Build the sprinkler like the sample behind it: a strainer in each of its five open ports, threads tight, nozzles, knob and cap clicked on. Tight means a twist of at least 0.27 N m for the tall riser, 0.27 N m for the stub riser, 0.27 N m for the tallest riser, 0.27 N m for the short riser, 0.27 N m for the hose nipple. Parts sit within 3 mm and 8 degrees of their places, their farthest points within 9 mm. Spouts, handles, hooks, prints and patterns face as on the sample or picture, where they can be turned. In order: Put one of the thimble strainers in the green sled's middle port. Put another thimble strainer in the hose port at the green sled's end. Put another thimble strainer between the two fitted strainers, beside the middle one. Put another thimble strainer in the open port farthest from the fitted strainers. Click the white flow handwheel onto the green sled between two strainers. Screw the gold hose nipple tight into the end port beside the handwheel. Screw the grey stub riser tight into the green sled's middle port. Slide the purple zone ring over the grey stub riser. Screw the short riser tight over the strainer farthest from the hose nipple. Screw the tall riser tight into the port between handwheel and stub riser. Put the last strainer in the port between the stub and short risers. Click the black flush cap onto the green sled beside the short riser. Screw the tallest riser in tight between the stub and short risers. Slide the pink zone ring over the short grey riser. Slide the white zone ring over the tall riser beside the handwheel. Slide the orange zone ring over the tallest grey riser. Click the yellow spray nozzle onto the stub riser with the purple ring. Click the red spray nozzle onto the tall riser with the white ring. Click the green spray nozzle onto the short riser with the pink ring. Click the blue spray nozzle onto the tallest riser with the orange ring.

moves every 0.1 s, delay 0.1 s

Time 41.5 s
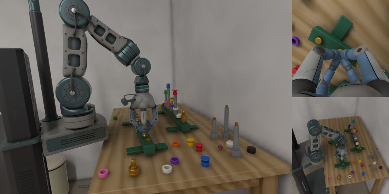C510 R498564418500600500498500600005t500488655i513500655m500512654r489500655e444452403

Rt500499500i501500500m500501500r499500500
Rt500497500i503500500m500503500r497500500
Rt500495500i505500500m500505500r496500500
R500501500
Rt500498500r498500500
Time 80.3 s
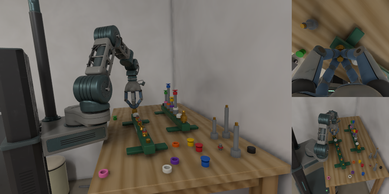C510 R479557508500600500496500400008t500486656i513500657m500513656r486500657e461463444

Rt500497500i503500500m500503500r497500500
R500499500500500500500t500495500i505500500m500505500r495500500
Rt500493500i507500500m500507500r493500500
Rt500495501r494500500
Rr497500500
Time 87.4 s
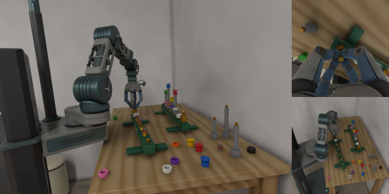C510 R479557508500600500493500400009t500487657i514500657m500515657r487500657e461463444

Rt500499500i501500500m500501500r499500500
Rt500497500i503500500m500503500r497500500
Rt500496499i505500499m500505499r495500499
Rt500493499i507500499m500508499r493500499
Rt500493500m500505500r494500500
Rt500496501i503500501
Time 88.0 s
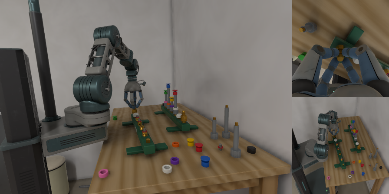C510 R479557508500600500492500400023t500480656i521500657m500521656r480500657e461463444

Rm500500501
hold
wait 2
R500500500500480500500
R500500500500460500500
R500500500500453500500
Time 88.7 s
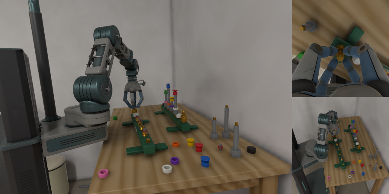C510 R479557508500600500513500401026t500477658i523500658m500522657r477500657e461462444

R500500500500453500500
R500500500500452500500
R501500500500452500500e500500500
R500500500500452500500
R499500499500452500500t500505500i494500499m500495500r504500500
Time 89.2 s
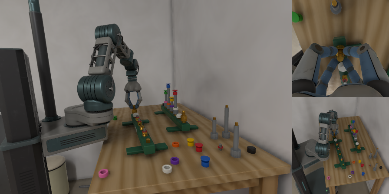C510 R479557508500600500581500441026t500477658i523500658m500522657r477500657e462461445

R500500500500452500500
R501500500500456500500t500505500i494500500m500495500r505500500
R500500500500473500500t500505500i495500500m500495500r505500500
R500500501500490500500t500505500i498500500m500495500r505500500
Rt500505500i501500500m500495500r505500500
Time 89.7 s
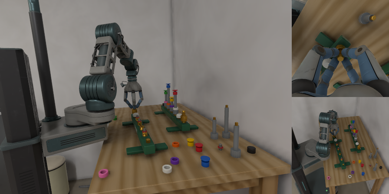C510 R479557508500600500599500515014t500484658i516500658m500516658r483500657e463460445

R500500500t500502499i498500499m500499499r501500500
Rt500509495i486500493m500487493r512500494
Rt500517489i474500485m500475484r523500485
Rt500519488i472500483m500471481r527500482
R500499500500504500500i473500483
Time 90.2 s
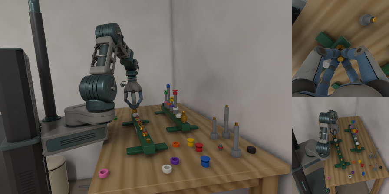C510 R479557508500600500599500516009t500486657i514500657m500514657r486500657e463460445

R500499500500520500500
R501499500500538500500t500520488i470500480m500469479r529500480e497504499
R501499500500547500500m500469478
R500499500500548500500
R501499500500548500500
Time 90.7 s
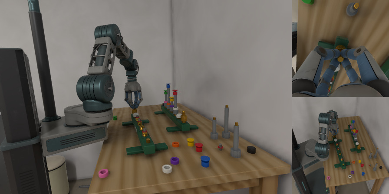C510 R479557508500600500592500461008t500487657i514500657m500514657r486500657e462461445

R500499499500549500500
R500499499500549500500
R500499499500549500500
R500499499500549500500e497504498
R500499499500546500500
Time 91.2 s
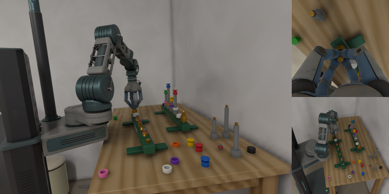C510 R479557508500600500527500404008t500487657i514500657m500514657r486500657e461462445

R500499499500529500500
R500499499500511500500
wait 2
Rt500515491i477500486m499476485r523500485
Rt500505498i492500496m500491496r508500496
Rt500499500i501500500m500501500r499500500
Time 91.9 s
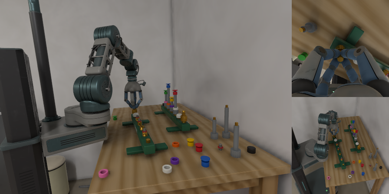C510 R479557508500600500493500400008t500486657i514500657m500514657r486500657e461463444

Rt500497500i503500500m500503500r497500500
Rt500496500i505500500m500505500r495500500
R500500500t500493500i507500500m500507500r493500500
Rr495500500
hold
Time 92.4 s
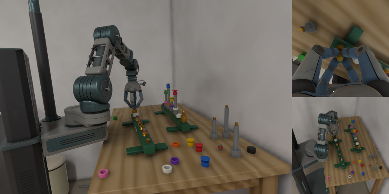C510 R479557507500600500493500400019t500481657i519500657m500519657r481500657e461463444

Rt500499500i501500500
hold
hold
R500500500500482500500
R500500500500463500500
R500500500500456500500
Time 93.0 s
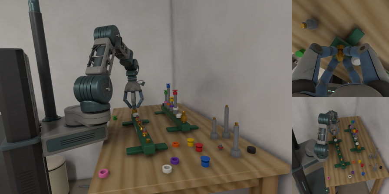C510 R479557507500600500511500401027t500477657i523500657m500523657r478500657e461462444

R500500500500456500500t500505500i495500500m500495500r504500500
R500500500500456500500e500500500
R500500501500459500500t500505500i495500500m500495500r504500500
R500499500500474500500t500505500i495500500m500495500r504500500
Rt500505500i495500500m500495500r504500500
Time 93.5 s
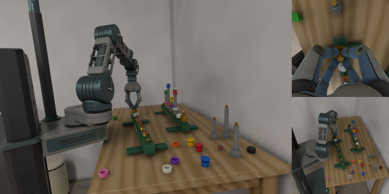C510 R479557508500600500578500437017t500482657i518500657m500518658r482500657e462462445

Rt500505500i495500500m500495500r504500500
Rt500500499i499500500m500499500r505500501
Rt500507496i490500495m500490495r509500496
Rt500519488i473500482m500473482r525500483
Rt500524486i466500476m500466476r532500476
R500500500500503500500m500468477
